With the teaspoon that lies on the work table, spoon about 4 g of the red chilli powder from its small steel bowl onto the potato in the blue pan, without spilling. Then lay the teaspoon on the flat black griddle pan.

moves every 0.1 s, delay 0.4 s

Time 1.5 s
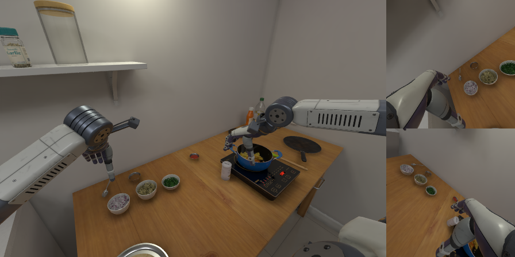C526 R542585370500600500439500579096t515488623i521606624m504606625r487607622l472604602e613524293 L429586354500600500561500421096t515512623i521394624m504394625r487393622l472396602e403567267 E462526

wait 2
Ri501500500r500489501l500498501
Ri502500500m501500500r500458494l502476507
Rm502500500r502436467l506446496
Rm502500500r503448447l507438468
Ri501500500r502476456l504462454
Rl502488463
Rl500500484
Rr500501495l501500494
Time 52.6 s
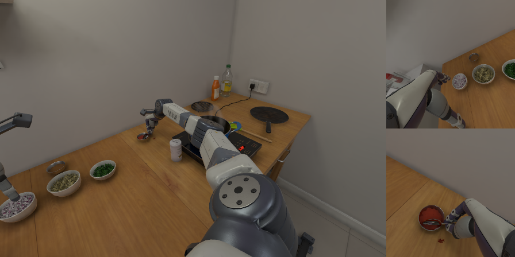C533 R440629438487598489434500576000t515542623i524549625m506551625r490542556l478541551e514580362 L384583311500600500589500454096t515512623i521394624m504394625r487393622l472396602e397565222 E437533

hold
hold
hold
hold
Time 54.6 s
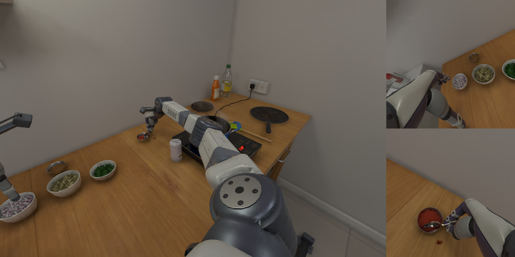C533 R439626439487598489434500576000t514542623i524548625m506551625r490542556l478541551e512578362 L384583311500600500589500454096t515512623i521394624m504394625r487393622l472396602e397565222 E437533

hold
hold
hold
hold
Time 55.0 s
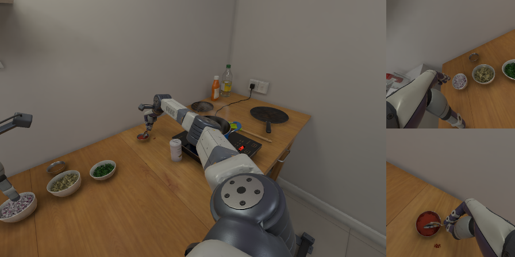C533 R438623440487598488434500575000t514542623i524548625m506551625r490542556l478541551e510577362 L384583311500600500589500454096t515512623i521394624m504394625r487393622l472396602e397565222 E437533

R501497501495505497500
R502494500490510494500
R501492495488512493500
R502494490489511492500
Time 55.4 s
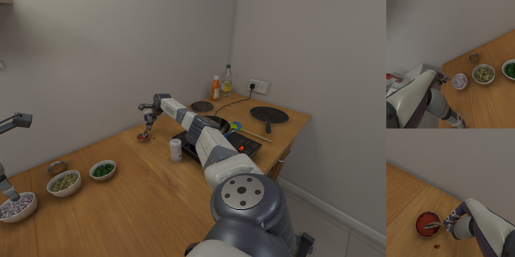C533 R438623440487598489434500575000t514542623i524548625m506551625r490542556l478541551e510577362 L384583311500600500589500454096t515512623i521394624m504394625r487393622l472396602e397565222 E437533

R501497483490509493500
R500500478492508495500
R501502475493507496500
R501502475494506496500
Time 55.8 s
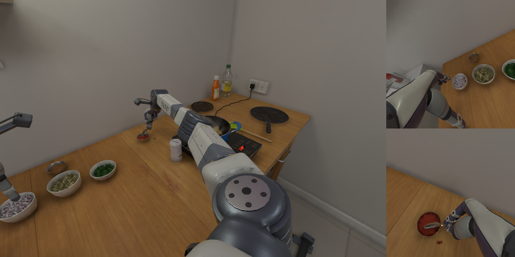C533 R439621438493597475448518583000t514542623i524548625m506551625r490542556l478541551e501571361 L384583311500600500589500454096t515512623i521394624m504394625r487393622l472396602e398565222 E437533

R501502474493506496500
R500502474493506496500e512501502
R500501474493506496500
R500501474493506496500
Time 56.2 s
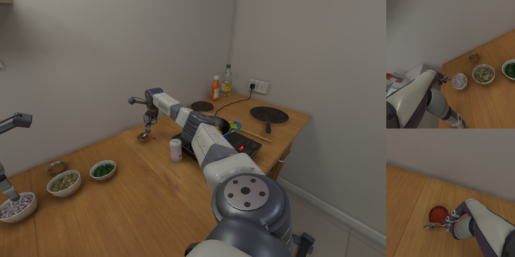C533 R439621428496594466458530586000t514542623i524548625m506551625r490542556l478541551e508574362 L384583312500600500589500454096t515512623i521394624m504394625r487393622l472396602e397565222 E437533

R501502475493506496500
R501502475493506496500
R500503476494505496500
R500505477495505497500
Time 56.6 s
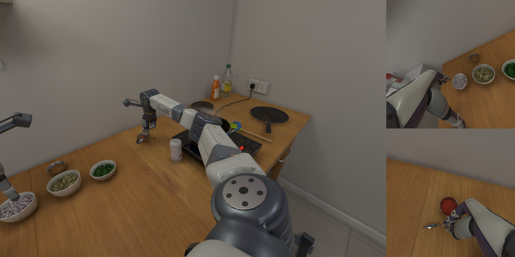C533 R440622416498590457468540586000t514542623i524548625m506551625r490542556l478541551e513575363 L384583311500600500589500454096t515512623i521394624m504394625r487393622l472396602e397565222 E437533

R500507480495504498500
R500509482496503498500
R499509485497502498500
R500510486498502498500
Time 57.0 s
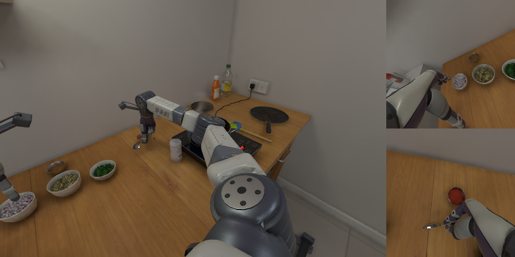C533 R440623406499587450478548585000t514542623i524548625m506551625r490542556l478541551e515576363 L384583311500600500589500454096t515512623i521394624m504394625r487393622l472396602e397565222 E437533

R500510487498502499500
R500510487498501499500
R500509488498501499500
R500508489498501499500
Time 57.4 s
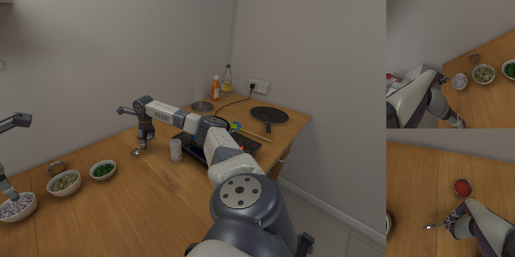C533 R440627399499584446482553583000t514542623i524548625m506551625r490542556l478541551e517578363 L384583311500600500589500454096t515512623i521394624m504394625r487393622l472396602e397565222 E437533

R500506493
hold
hold
hold
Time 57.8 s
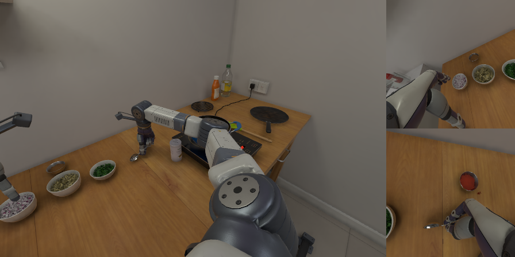C533 R440631393499583444485555582000t514542623i524548625m506551625r490542556l478541551e519580362 L384583311500600500589500454096t515512623i521394624m504394625r487393622l472396602e397565222 E437533

R500501500t502513495i498495498m499494497r500500501l501500501
R500502500t502514495i498494498l500500501
Rt501504499i499498499m500498499
R500499501t500497500i500501500m501502500r500500499l500500499
R499498501t500496500i501505501m501504500l500500499
R499498501t501500500i500502501m500501500
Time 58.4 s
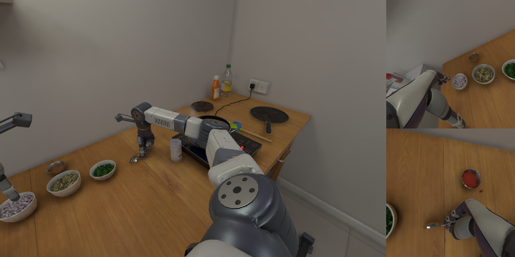C533 R440631393499583444485555582000t514543623i524548625m506550624r490542557l478541552e519580362 L384583311500600500589500454096t515512623i521394624m504394625r487393622l472396602e397565222 E437533

R500498501t501499500i502507502m500502500
R500497502t501495500i500509500m500506500r500500501l501500501
Rt501487501i500517500m500513501r500499504l501498503
R500498501t501494501i500508500m500506501
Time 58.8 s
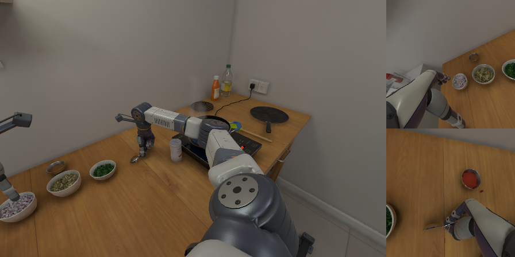C533 R439631393499583444485555582000t513539623i523548625m506553624r490542556l478541551e518580362 L384583311500600500589500454096t515512623i521394624m504394625r487393622l472396602e397565222 E437533

R500498501t501490501i500512500m500510501r500499507l501499505
R500498501t500496500i500505500m500504500
R500498501t500491500i500509500m500509500r500499505l500500504
R500498501t500496500i500503500m500503500r500500502l500500502
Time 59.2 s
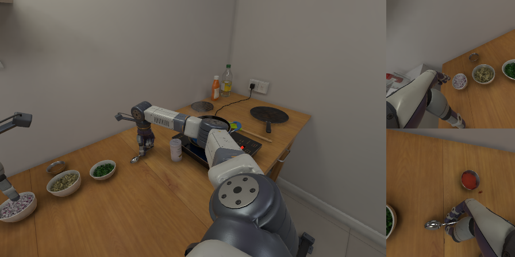C533 R439630394499583444485555582014t514532624i524561626m506562625r490541559l478540553e518580362 L384583311500600500589500454096t515512623i521394624m504394625r487393622l472396602e397565222 E437533

R499498502t500492500i500507500m500508500l500500502
R499498501t500496500i500504500m500504500r500500501
R500498501t500492500i500507500m500507500
R500498501m500506500
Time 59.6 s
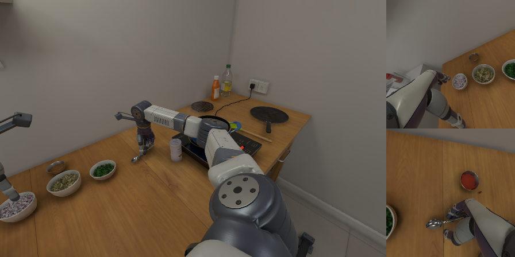C533 R439629394499583444485555582030t515525624i524570626m506569625r490540565l478539558e518579363 L384583311500600500589500454096t515512623i521394624m504394625r487393622l472396602e397565222 E437533

Rm500504500
hold
Rm500501500
hold
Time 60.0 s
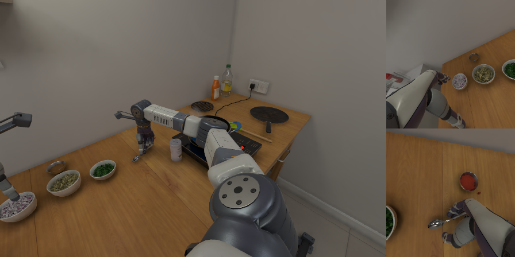C533 R439629395499583444485555582043t515518624i524576626m506576625r490540566l478540559e517579363 L384583311500600500589500454096t515512623i521394624m504394625r487393622l472396602e397565222 E437533

Rt500501500i500499500
R497500502
R494501503m499500500
R492501504
R492501504
R492501504
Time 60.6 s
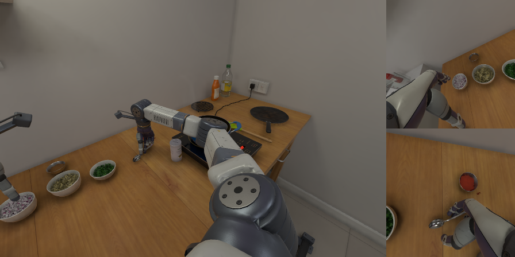C533 R439628395499583444485555582048t515516624i524577626m506578625r490540566l478540559e517579363 L384583311500600500589500454096t515512623i521394624m504394625r487393622l472396602e397565222 E437533

R493501504m501500500
R496501503
hold
R500501500m501502501
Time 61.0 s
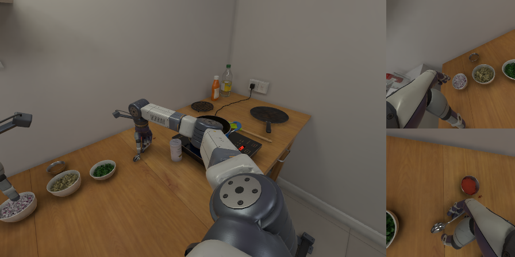C533 R436629397499583444485555582046t515516624i524577626m505577625r490540566l478540559e512579362 L384583311500600500589500454096t515512623i521394624m504394625r487393622l472396602e397565222 E437533

hold
hold
hold
R500494500501498501500t500512500i500487500m500489500
R500488501503494503500m500488500
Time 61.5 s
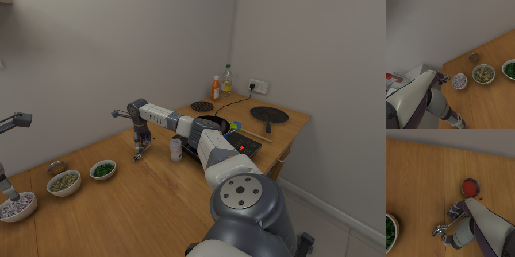C533 R434629397499583444485555582046t515516624i524577626m507576625r490540566l478540559e511579362 L384583311500600500589500454096t515512623i521394624m504394625r487393622l472396602e397565222 E437533

R501488501504489505500t500512500i500493500e511493503
R501493501505486506500t500504500i500496500
R502497501505485507500t501500500i500498500
R501498501506485507500t501504499i499495499m500497499r500500499l501500499
R502498501506485507500t500502500i500499499m500499500r501500500l500499500
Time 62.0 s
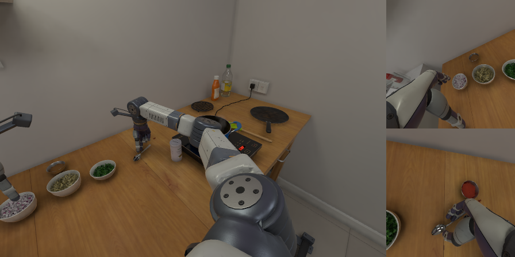C533 R435625398501585447476551582024t515527624i524565626m507566625r490540566l478540559e513578362 L384583311500600500589500454096t515512623i521394624m504394625r487393622l472396602e398564222 E437533

R502499501506485507500r501500500
R502499501506485507500i500502500r500500501l500500501
R501499500505485507500r499500500
R502499501505485506500
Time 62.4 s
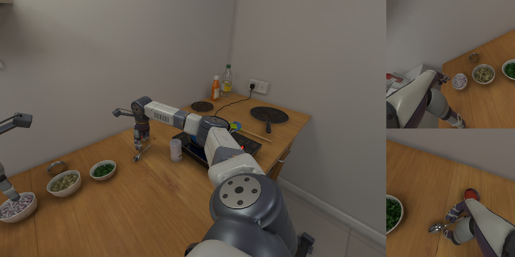C533 R435625398503589455453541578017t516530624i523562625m507563625r490540566l479539559e519578363 L384583312500600500589500454096t515512623i521394624m504394625r487393622l472396602e397565222 E437533

R502500501506485507500
R502500501506485507500
R502500501506484507500
R502499501506485507500
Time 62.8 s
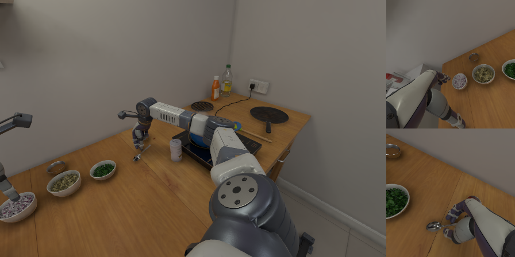C533 R436624399504593463434530568019t515530625i523564625m507563625r490540566l479539560e524578363 L384583312500600500589500454096t515512623i521394624m504394625r487393622l472396602e397565222 E437533

R502499501506485507500
R502500501505485507500
R502500501505485506500
R502500501506485506500
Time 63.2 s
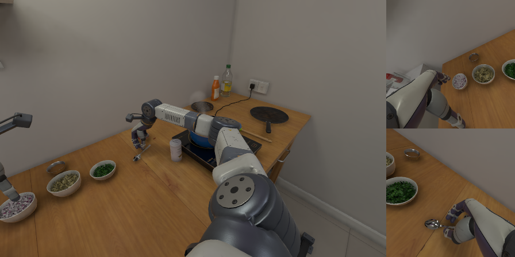C533 R437624400501596473417517554019t515530625i523564625m507563625r490540566l479539560e529578363 L384583311500600500589500454096t515512623i521394624m504394625r487393622l472396602e397565222 E437533

R502500501506486506500
R502500501503491504500
hold
hold
